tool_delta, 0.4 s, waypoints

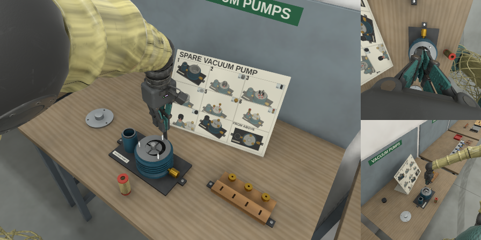R -48 552 551, 1 100 -1, -77 0 -64, 3. Base. Camera 1653, 1 70 71, 100 -2 0

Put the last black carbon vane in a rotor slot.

R438525544500499473497 B500500500
